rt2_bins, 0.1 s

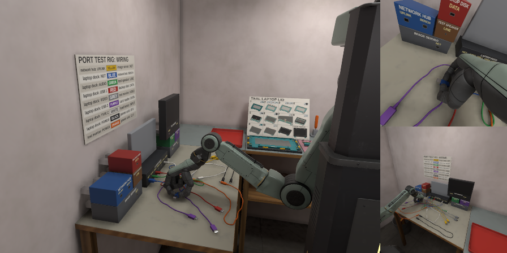R 95 566 8, -27 -1 -96, 22 97 -7, 2, tips 22 41 128, 24 70 130, 8 54 76, -13 51 68. Base. Camera -743 310 545, 94 23 -27, 24 -97 1

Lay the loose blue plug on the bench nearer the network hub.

0 116 131 130 128 128 128 255 128 128 128 128 128 128 128 128 128 128 128 128 128 128 128
